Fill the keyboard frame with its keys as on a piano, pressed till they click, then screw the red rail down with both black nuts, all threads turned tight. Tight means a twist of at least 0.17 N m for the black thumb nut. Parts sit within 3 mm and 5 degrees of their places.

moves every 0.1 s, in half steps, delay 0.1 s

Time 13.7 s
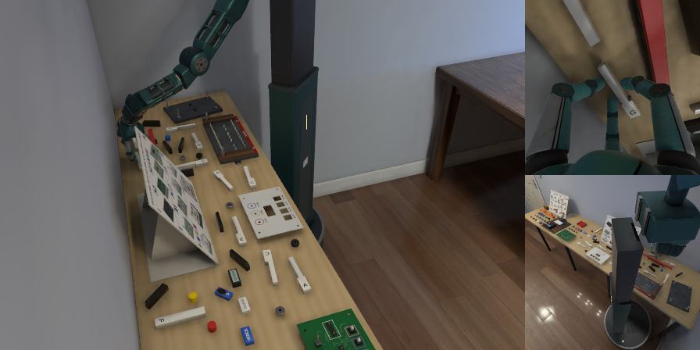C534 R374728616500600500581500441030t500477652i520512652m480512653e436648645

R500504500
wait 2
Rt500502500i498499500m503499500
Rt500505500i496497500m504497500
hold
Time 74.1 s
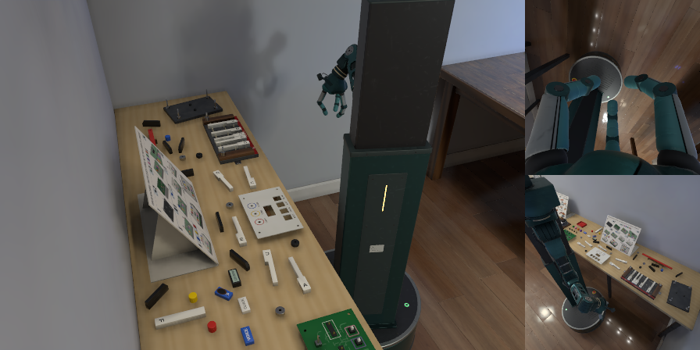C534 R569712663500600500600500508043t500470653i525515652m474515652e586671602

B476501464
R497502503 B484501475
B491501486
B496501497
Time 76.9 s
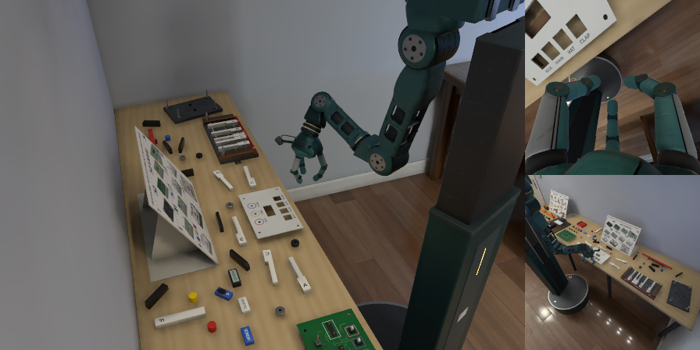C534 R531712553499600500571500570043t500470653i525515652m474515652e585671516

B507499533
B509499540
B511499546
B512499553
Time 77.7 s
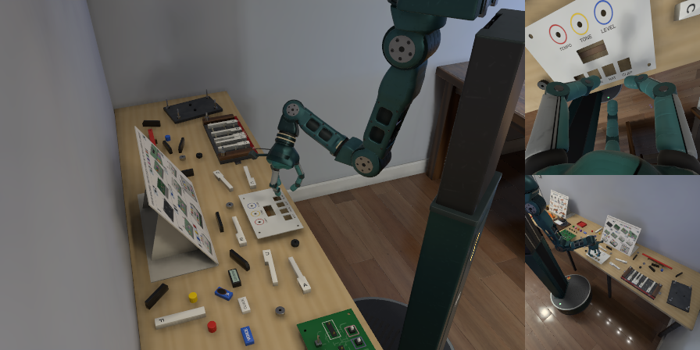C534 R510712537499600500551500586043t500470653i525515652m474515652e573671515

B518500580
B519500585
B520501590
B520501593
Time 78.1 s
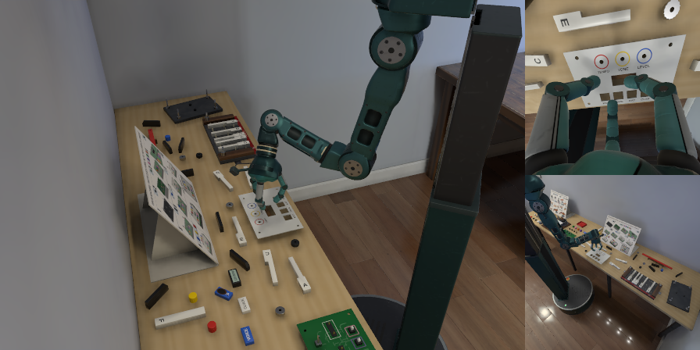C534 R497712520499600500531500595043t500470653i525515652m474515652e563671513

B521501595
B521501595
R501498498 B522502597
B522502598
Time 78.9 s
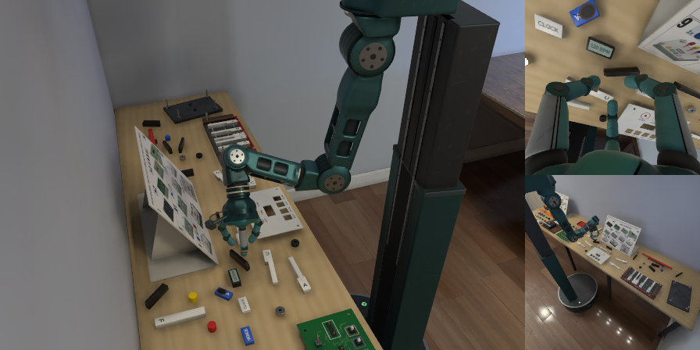C534 R482712472500600500481500598043t500470653i525515652m474515652e543671498

B520502587
B519502583
R500500500 B518502578
B517502573
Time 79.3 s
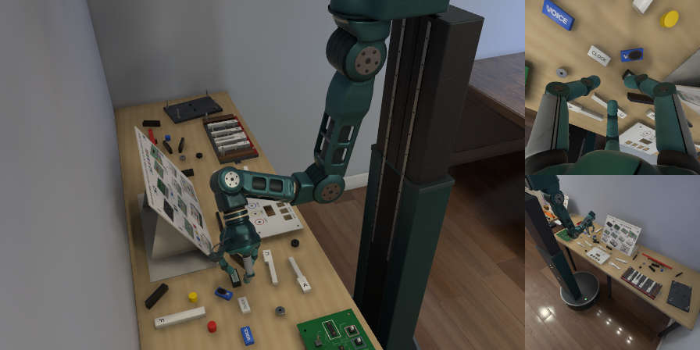C534 R484712448500600500458500591043t500470653i525515652m474515652e537671488

B516501567
B514501561
R499500502 B513501556
B512501549
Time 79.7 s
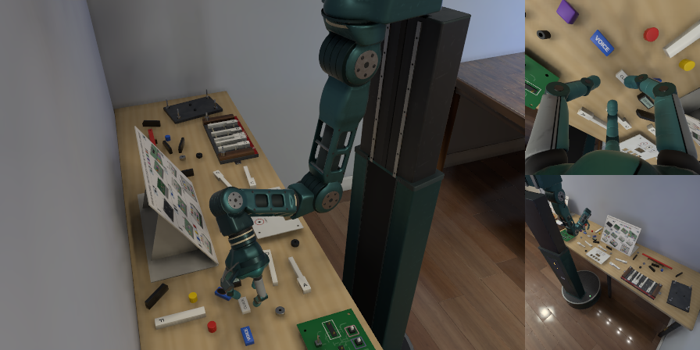C534 R489712430500600500442500581043t500470653i525515652m474515652e534671479

B510501542
R500500500 B508501535
B507501528
B506501520
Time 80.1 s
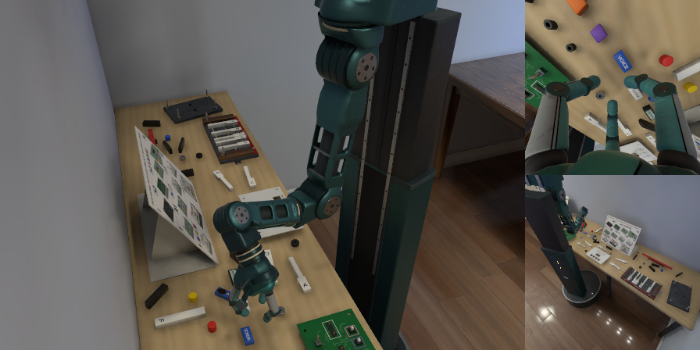C534 R494712420500600500433500574043t500470653i525515652m474515652e533671473

B504501513
R498500501 B502501506
hold
hold
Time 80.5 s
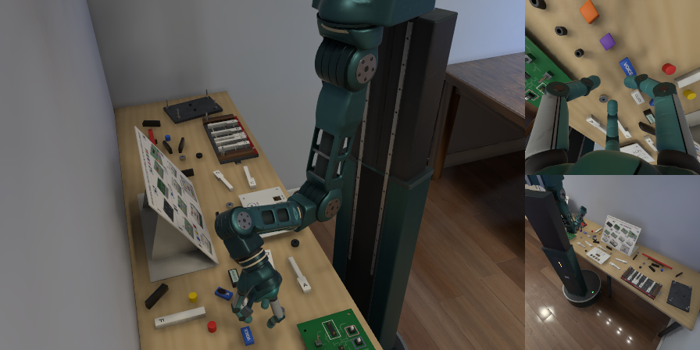C534 R495712416500600500430500571043t500470653i525515652m474515652e533671470

hold
hold
hold
R493484502500502500500 B500500500
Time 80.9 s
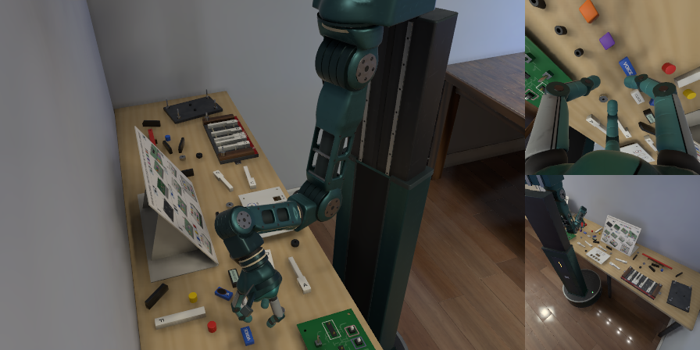C534 R495712417500600499430500572043t500470653i525515652m474515652e533671470

R482472505500504500500
R450474515500514500500
R415490524500524500500
R385504533500530500500
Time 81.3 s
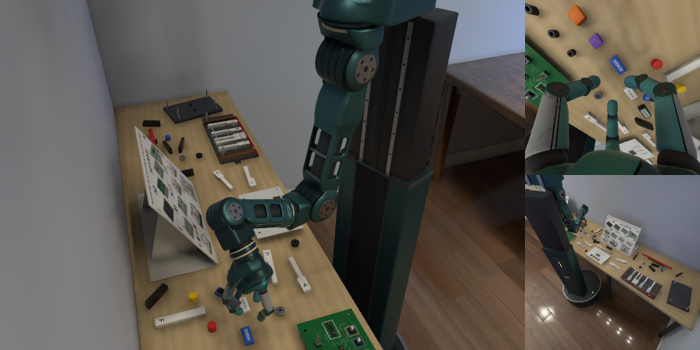C534 R488708419500600499436500576043t500470653i525515652m474515652e529671469

R372516537500534500500
R367526538502536501500
R369532539502534501500
R385536533499530502500
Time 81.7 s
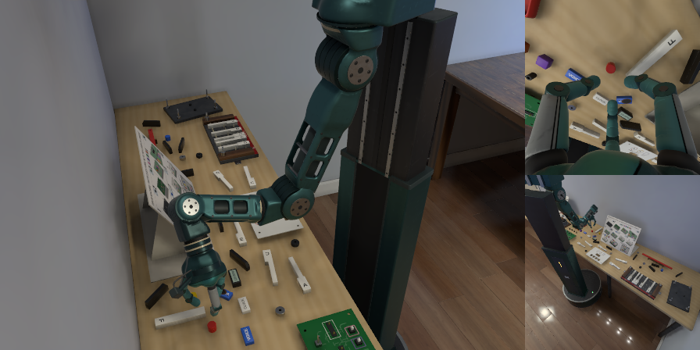C534 R461712427501600500456501590043t500470653i525515652m474515652e515667467

R410538527499526502500
R444538516501516502500
R473534507
R493522502499502502500
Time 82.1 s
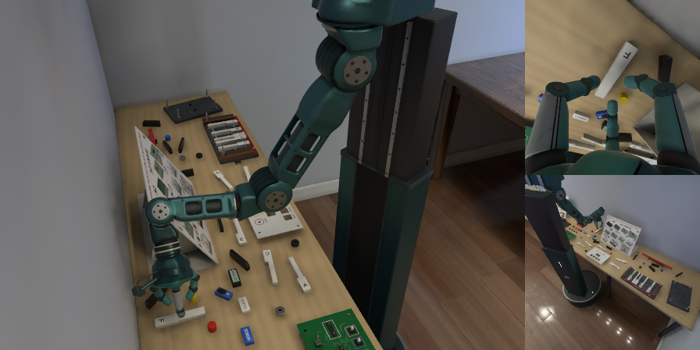C534 R444720432501600500471500596043t500470653i525515652m474515652e503661467

R500510500
hold
hold
hold
R498510499502500501500
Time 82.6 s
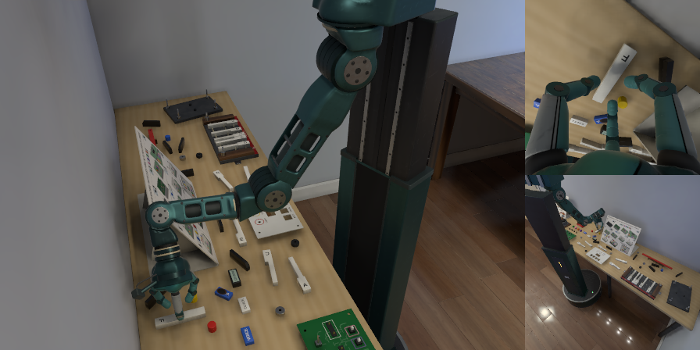C534 R444722432500600499471501596043t500470653i525515652m474515652e502661467

R498518499
R498526499
R500528500
R499526502
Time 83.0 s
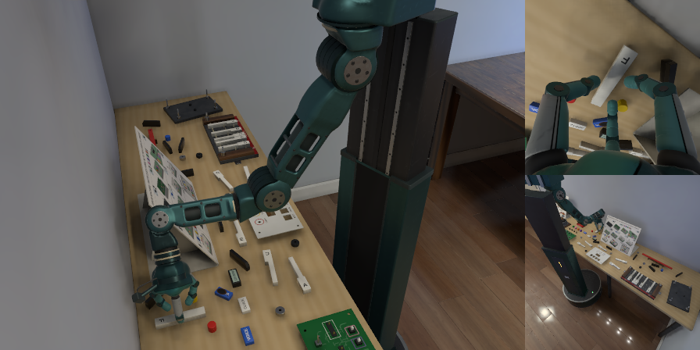C534 R444725432500600500471500596043t500470653i525515652m474515652e501660467

R500520500
R500512500
hold
hold
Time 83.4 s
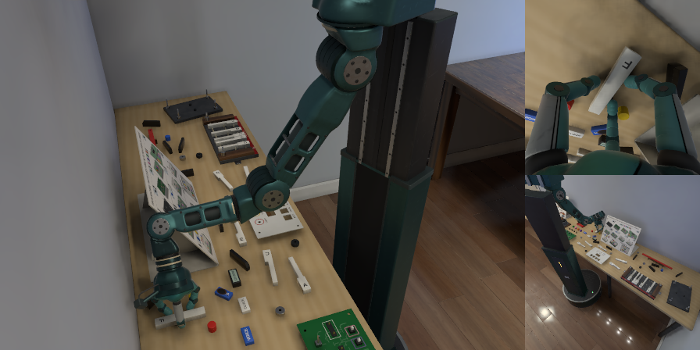C534 R444730432500600500471500596043t500470653i525515652m474515652e501660467

hold
Rt500506500i496498500m504497500
hold
Rt500506500i496498500
Rt500504500i496498500m504497500
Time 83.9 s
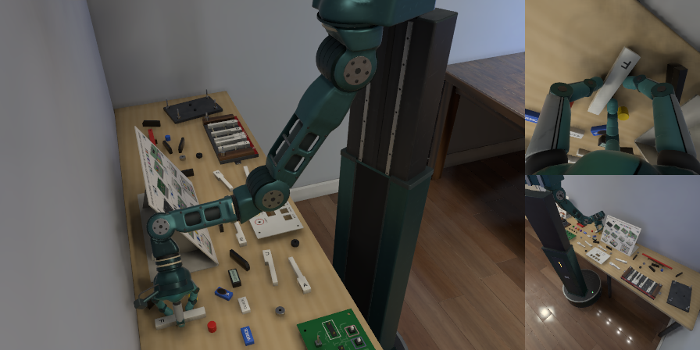C534 R444730432500600500471500596035t500475653i523513652m477513653e501660467

Rt500503499i498499499m503498499
Rt500506497i493496497m508496497
Rt500510495i488493494m512493494
Rt500511495i487492494m513493494
R500496500t500512495m512493494
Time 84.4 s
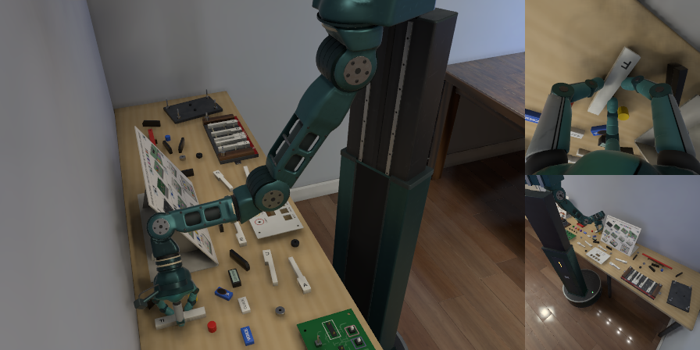C534 R444730432500600500471500596029t500476652i520511652m480511652e501660467

R500484500
R500470500i492495496
R503450505
R506436514504500501500
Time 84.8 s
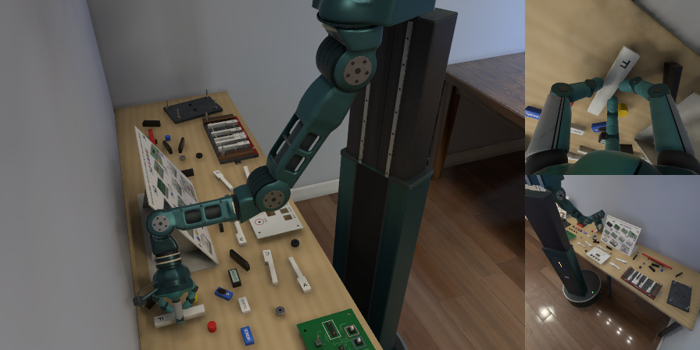C534 R444726432500600500471500596026t500476652i517510650m482510651e501660467

R522430541517496507500
R538432566523492513500m509494496
R546438573510498525500
R548444567488506536500
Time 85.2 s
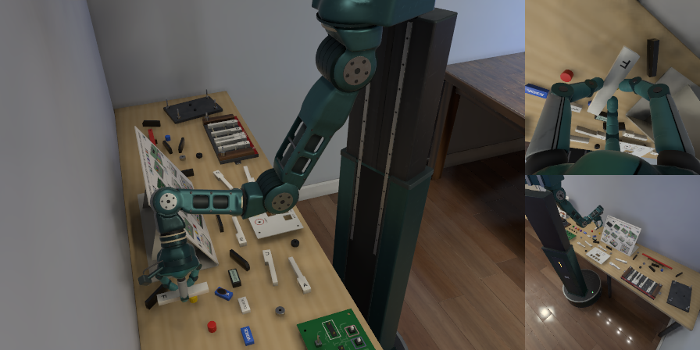C534 R448712440494599509469490594026t500476652i517510650m482510651e508664469

R544446558466506547500
R538444556458504555500
R538446575471498559500i492494496m509493495
R540454596494492559500i492494496m509493495
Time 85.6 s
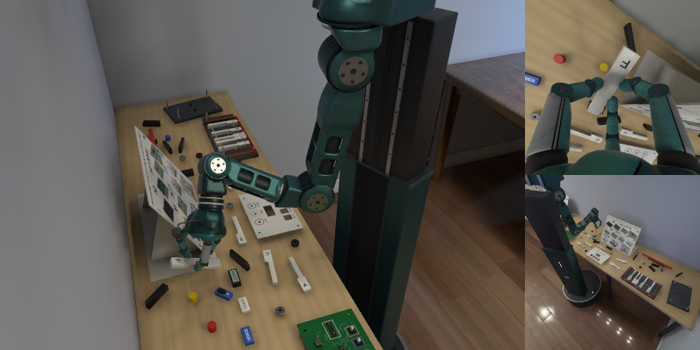C534 R456700453462592491475499597026t500476652i517510650m482510651e534672479

R539478608518484548500i493494496m508493495
R535504615538480535500i493494496m508493496
R525526619550478522500i493494496m508493496
R517540621555476513500i493494496m508493496
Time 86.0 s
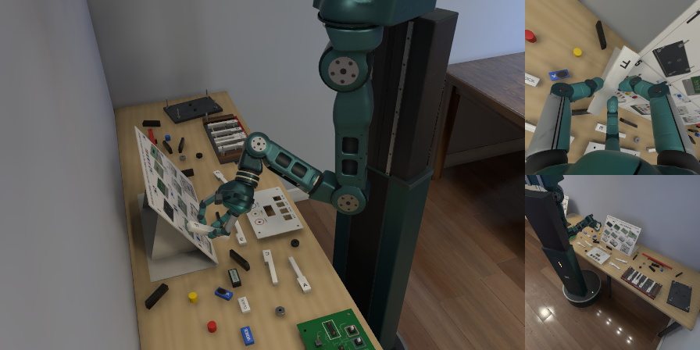C534 R464694475434574491467481593026t500476652i517510650m483510651e554672477

R508548621554474507500i493494497m508493496
R503550623555474505500i493494497m508493496
R503546623556472501500i493494497m508493496
R510538623557468495500i493494496m508492496
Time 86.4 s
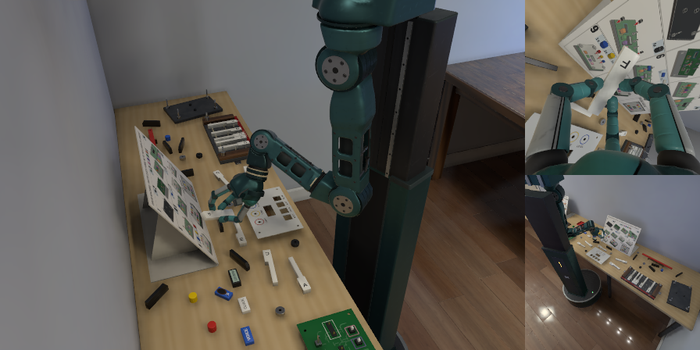C534 R466702501428569506454446571026t500476652i517510651m482510651e552672475

R522528622558464487500i493493496m508492496
R534520619556460478500i493493496m508492496
R544510612550456470500i493493496m507492496
R552500606544454462500i493493496m507492496
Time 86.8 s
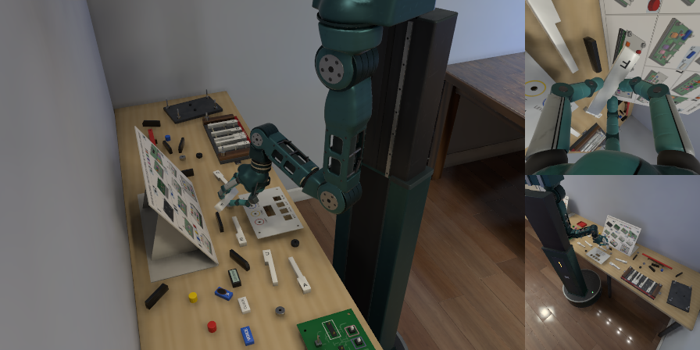C534 R470708526430570515436430530026t500476652i517510651m483510651e545673479

R555496600538452459500t500513495i493493496m507492496
R554494598533450455500i493493496m507492496
R556496596528448452500i493493496m507492496
R561500594523446448500i493493497m507492496
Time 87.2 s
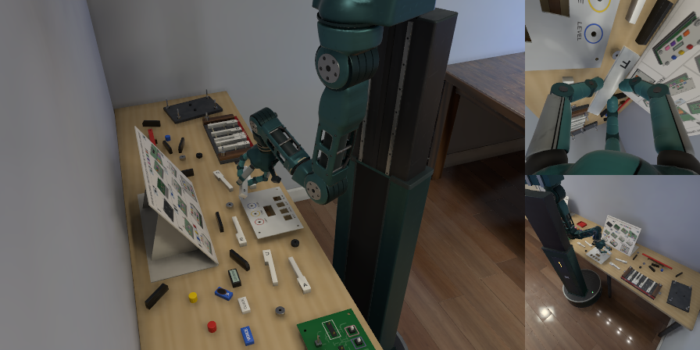C534 R482708548446583514416448486026t500476652i517510651m483510651e537672489

R576506587513448444500i494493497m507491496
R586508578506452439500i494493497m507491496
R589508562501460444500i494493496m507491496
R580506543497470451500i494493496m507491496
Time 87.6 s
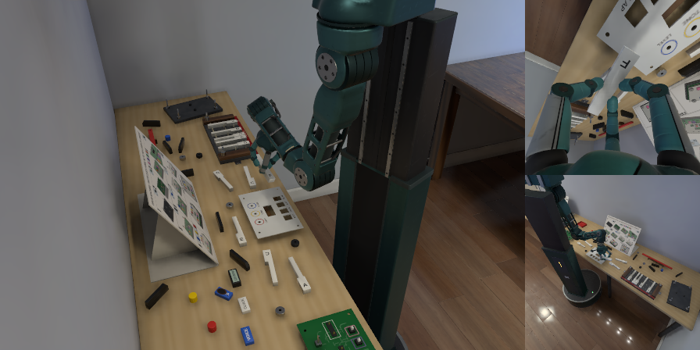C534 R498709566478597508415485449026t500476652i517510651m483510651e531669500

R559508527497480464500i494493496m507491496
R537510516498488479500i494493496m506491496
R519508507499494489500i494493497m506491496
R508502502i494493497m506491496
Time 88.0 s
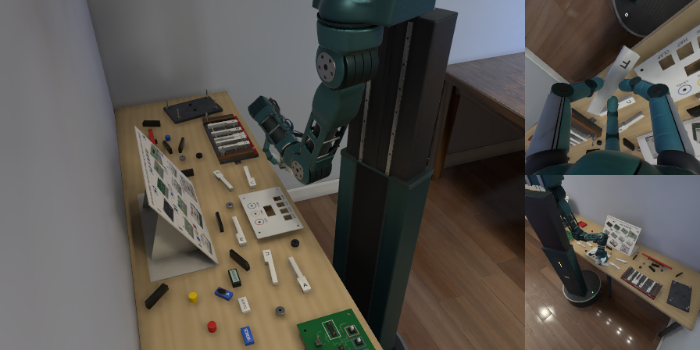C534 R512711572502600504423504436026t500476652i517510651m483510651e530668504

Ri494493497m506491496
Ri494493496m506491496
Ri494493496m506491496
Ri494493496m506491496 B498500504
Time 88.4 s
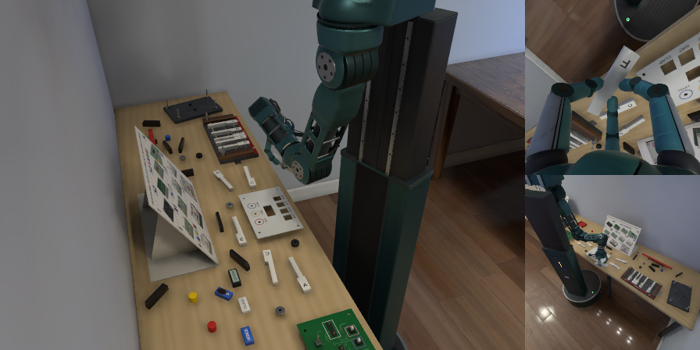C534 R513711573504600504424506436026t500476652i517510651m483510651e530668503

Ri495493497m506491496 B494500512
Ri495493497m506491496 B489500522
Ri495493497m506491496 B485500531
Ri495493497m506491496 B481499539
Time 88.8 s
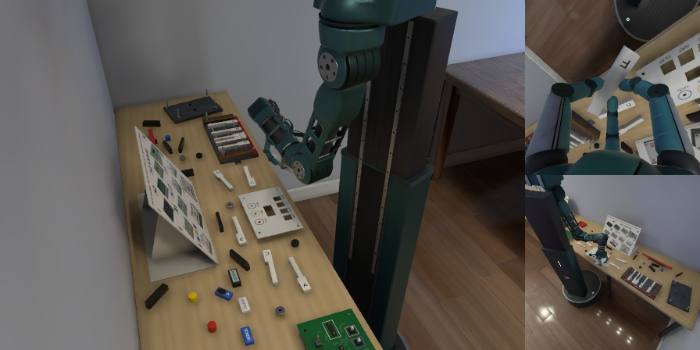C534 R512711573504600504426506433026t500476652i517510651m483510651e532668504

Ri495493497m506491496 B477499546
R498500499i495493497m506491496 B473499553
Ri495493497m505491496 B470498559
Ri495492497m505491496 B467498567
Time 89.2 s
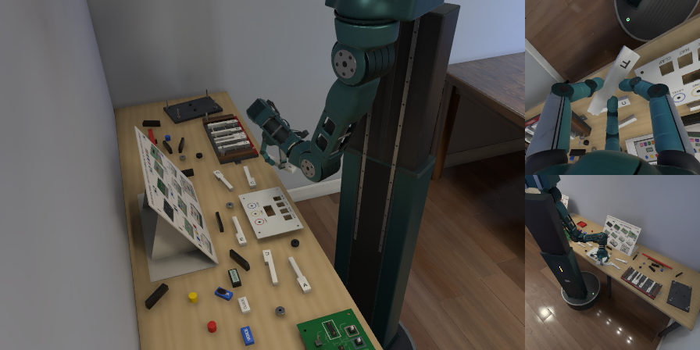C534 R509711572503600505435506424026t500476652i517510651m483510651e537668507

Ri495492497m505491496 B464498570
Ri495492496m505491496 B462497574
Ri495492496m505491496 B460497579
Ri495492496m505491496 B459497581
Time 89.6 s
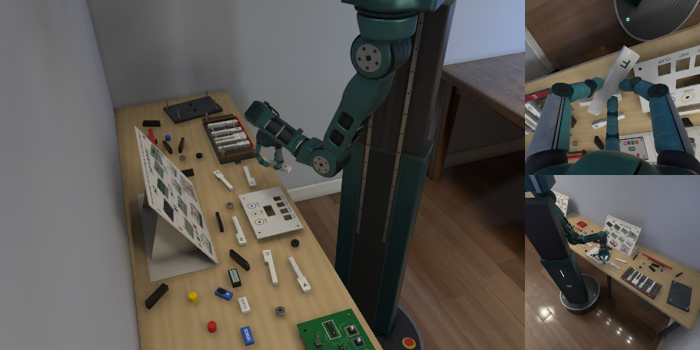C534 R504711571502600505452506412026t500476652i517510651m483510651e545668513

Ri496492497m505491496 B458497582
Ri496492497m505491496 B458497584
Ri496492497m505491496 B457496584
Ri496492497m505491496 B458496583
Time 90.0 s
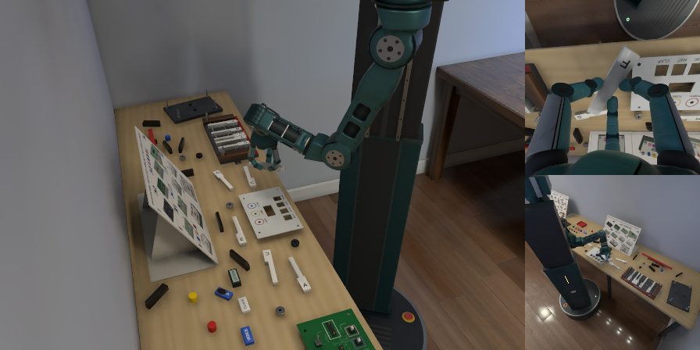C534 R498711568501600506475506403026t500476652i517510651m483510651e553668522

Ri496492497m505491496 B459497579
Ri496492497m505491497 B461497575
Ri496492497m504491497 B463497573
Ri496492497m504491497 B465497570
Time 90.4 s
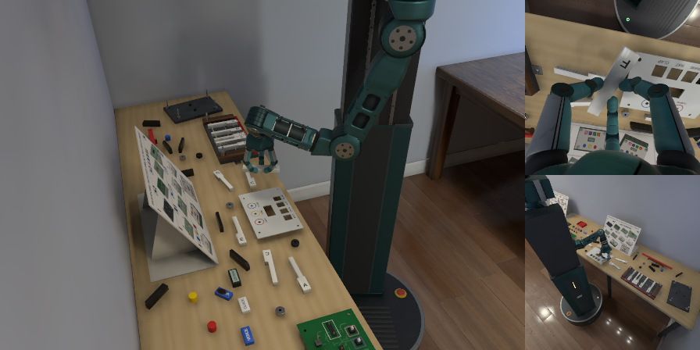C534 R494711564499600506499506400026t500476652i517510651m483510650e558668532

Ri496492497m505490496 B468497562
Ri496492497m505490496 B471498555
Rt500514494i496492497m505491496 B475498548
Ri497492497m505491497 B479498541
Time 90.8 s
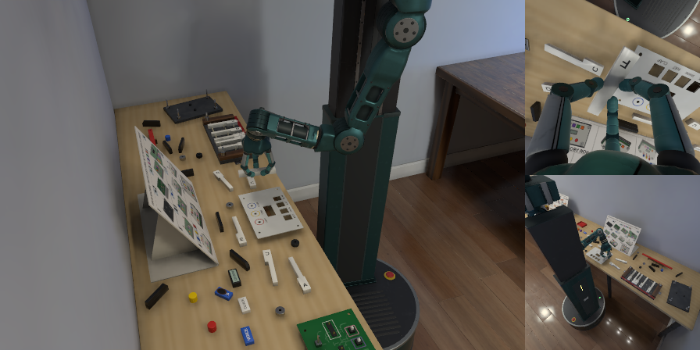C534 R491711560498600505518506402026t500476652i517510651m482510651e560668541

Ri497492497m505491497 B482499535
Ri496492497m504491497 B486499526
R500500500i496492497m505491496 B491499518
Ri496492497m505491496 B496499510
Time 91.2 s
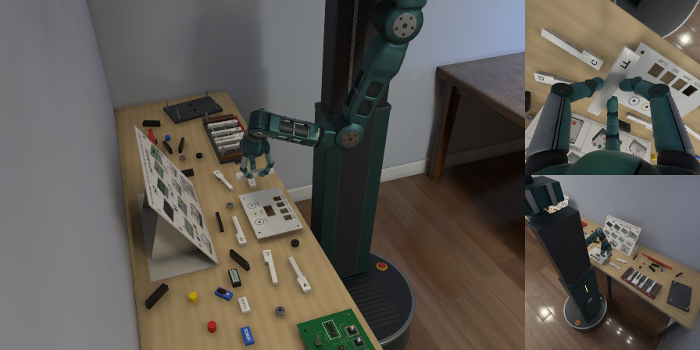C534 R490711558498600505528506404026t500476652i517510651m482510651e560668547

R500498500i496492497m505491496 B497499504
Ri496492497m505491497 B492499502
Ri496492497m505491497 B483499501
Ri496491497m505491497 B474499499
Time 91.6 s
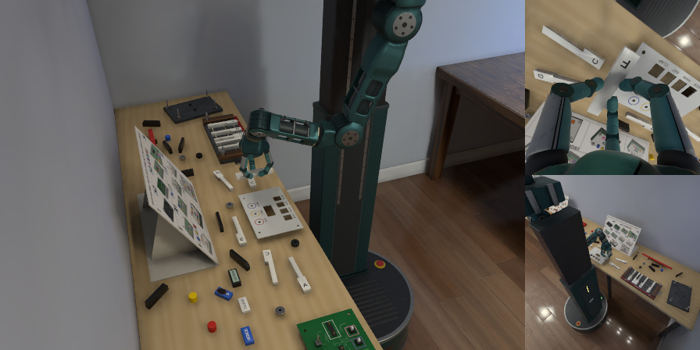C534 R489711558498600505530506405026t500476652i517510651m482510651e560668549

Ri497491497m505491496 B466499495
Ri497491497m505491496 B458500494
Ri497491497m505491496 B451500494
Ri497491497m505491497 B444500495
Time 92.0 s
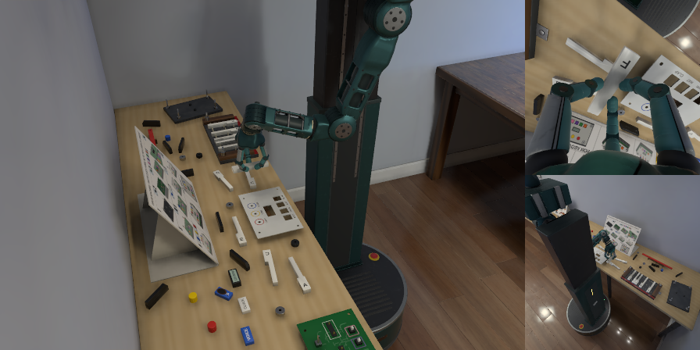C534 R485711571498600505531506405026t500476652i517510651m482510651e556668561

Ri497491497m504491497 B439500495
Ri497491497m504491497 B435501494
Ri497491497m505491496 B431501495
Ri497491497m505491496 B429501497
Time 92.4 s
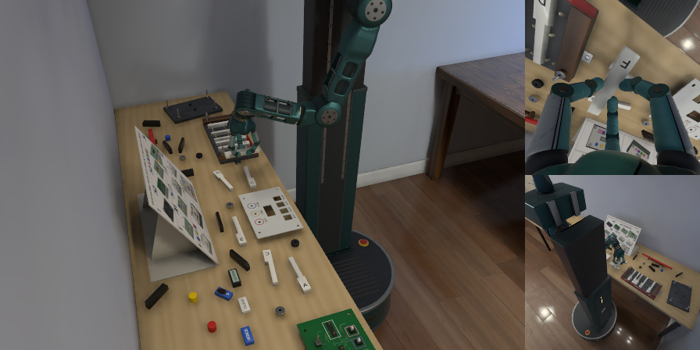C534 R477711595498600505531506405026t500476652i517510651m482510651e547668586

Ri497491498m505491497 B428501498
Ri497491497m504491497 B429501498
Ri497491497m504491497 B430501499
Ri496491497m505491497 B432501499
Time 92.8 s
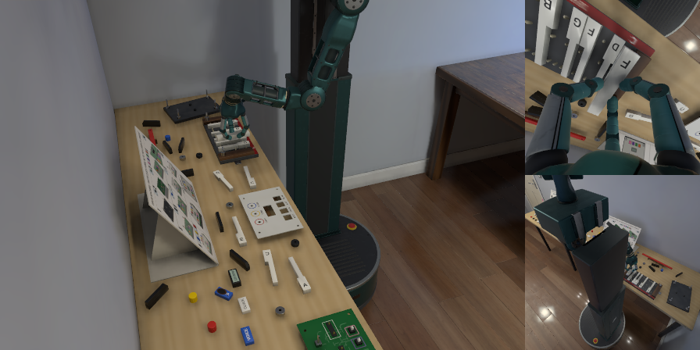C534 R467711625498600505530506405026t500476652i518510651m482510651e538668615

Ri497491497m505491497 B435501500
Ri497491497m505491496 B438501501
Ri497491497m505491496 B444501501
Ri497491497m505491496 B451501502
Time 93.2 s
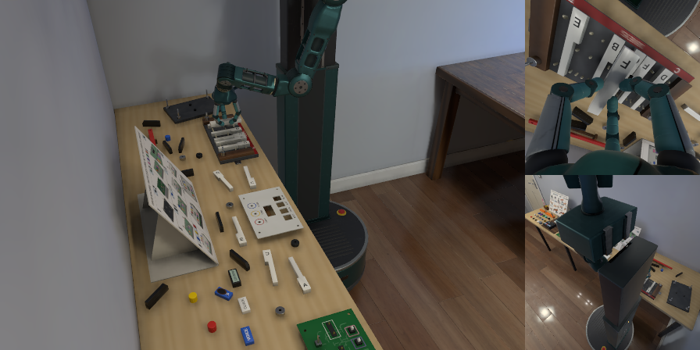C534 R458711652498600505530505405026t500476652i517510651m482510651e529668641

Ri497491497m505491497 B458501502
Ri497491497m504491497 B465501502
Ri497491497m504491497 B473501502
Ri497491497m505491496 B482500503
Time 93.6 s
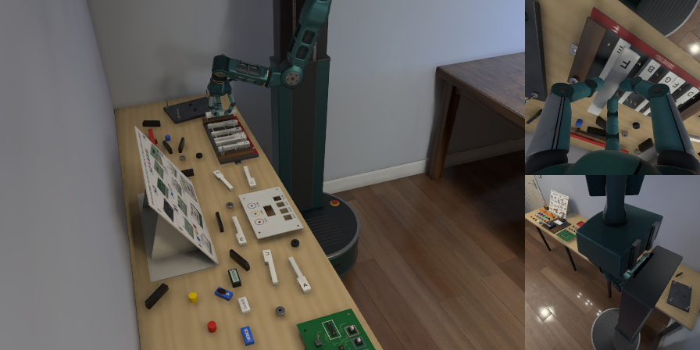C534 R452711670498600505530505405026t500476652i517510651m482510651e523668659

Ri497491497m505491496 B491500502
Ri497491498m505491497
Ri497491497m504491497
Ri497491497m504491497
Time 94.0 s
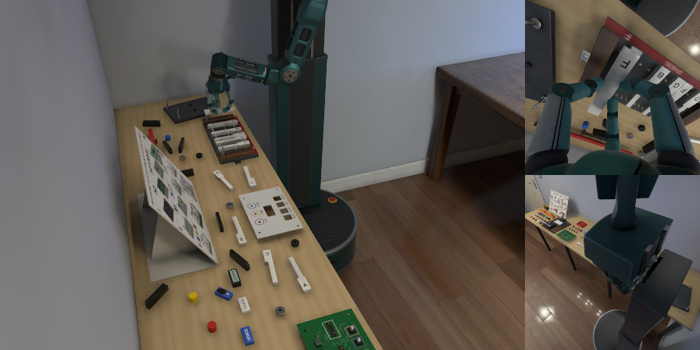C534 R451711675498600505530505405026t500476652i517510651m482510651e522668664

Ri497491497m505491497
Ri497491497m505491497
Ri497491498m505491497
Ri497491497m505491496
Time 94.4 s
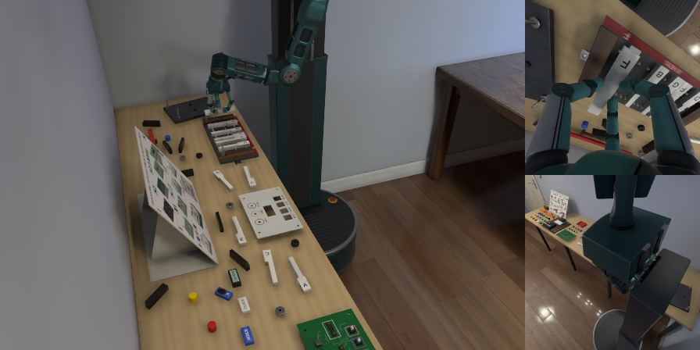C534 R451711674498600505530506405026t500476652i517510651m482510651e522668664

Ri497491497m505491496
Ri497491497m505491496
Ri497491497m505491497
R499502502i497491497m504491497
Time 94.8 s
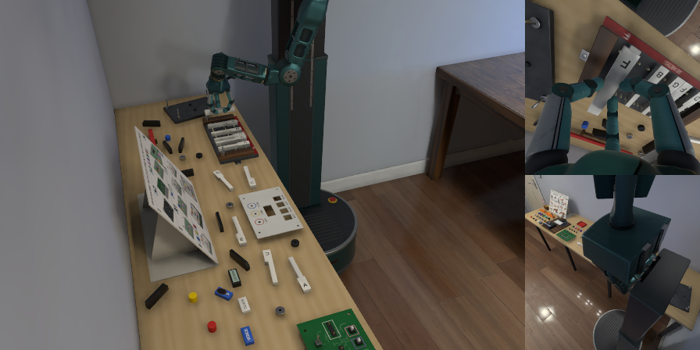C534 R451711674498600505530506405026t500476652i517510651m482510651e522668664

R501514504i497491497m504491497
R502524507i497491497m505491496
R504532507i497491498m505491497
R504532507500502500500i497491498m505491497
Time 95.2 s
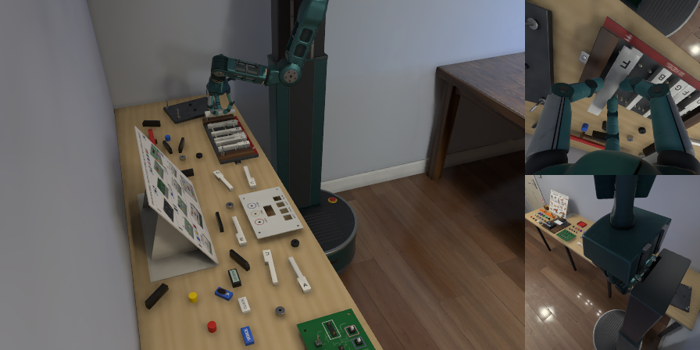C534 R451714675498600505530506405026t500476652i517510651m482510651e522668664

R503528505i497491497m505491497
R499520502i497491497m505491497
R500510500i497491497m505491496
Ri497491497m505491496
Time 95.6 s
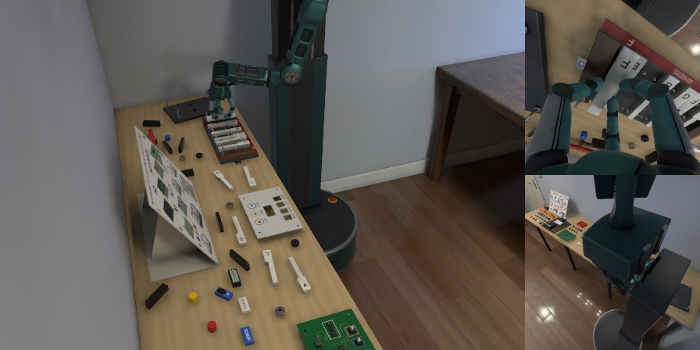C534 R452720676498600505529505405026t500476652i517510651m482510651e523669665

Ri497491497m505491496
Ri497491497m505491497
R500500500i497491497m504491497
Ri497491497m504491497
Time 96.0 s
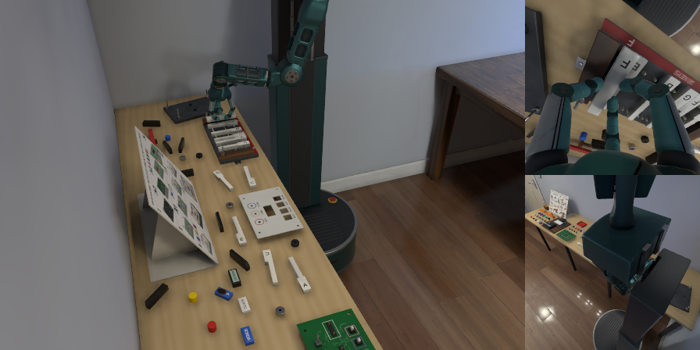C534 R452720676498600505529506405026t500476652i517510651m482510651e523669665

Ri497491497m505491496
R498502501499500498500i497491497m505491496
R497504503497500497500i497491497m505491496
R497506503i497491497m504491497
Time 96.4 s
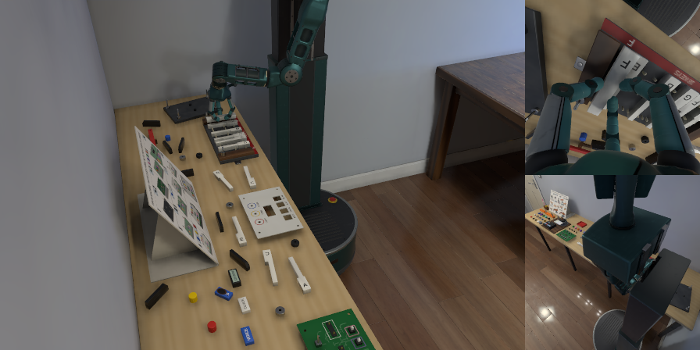C534 R451721676499600504529505405026t500476652i517510651m482510651e523669665

R499510502i497491497m504491497
R500510500i497491497m504491497
R501510498i497491497m505491497
R501512498i497491497m505491497
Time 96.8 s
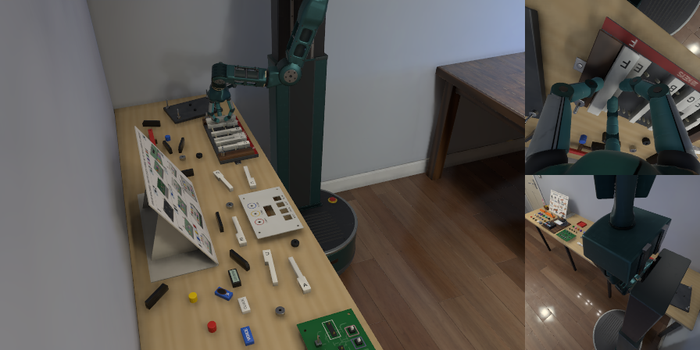C534 R451722677499600504529504404026t500476652i517510651m482510651e522668665

R500510500i497491497m505491497
R502504501i497491498m504491497
R502500501i497491498m504491497
R502500501501500498500i497491498m504491497
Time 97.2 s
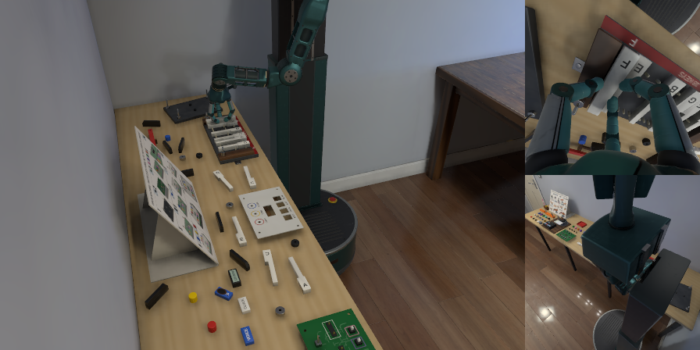C534 R451723676499600503529504404026t500476652i517510651m483510651e522668665

Ri497491497m504491497
Ri497491497m504491497
Ri497491497m504491497
Rt500510496i497495498m503494498
